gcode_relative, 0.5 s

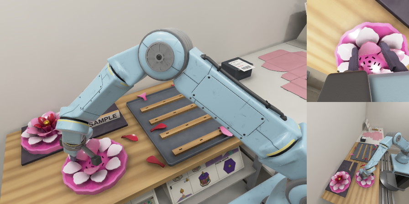R 540 449 58, 28 22 -93, 69 -72 3, 49. Base. Camera -27 386 615, 74 -32 -59, -45 -89 -8

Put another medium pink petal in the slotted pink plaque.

G91 G1 X-0.3 Y0.4 Z-0.4 A-0.1 B-0.1 C-0.3 S63.6
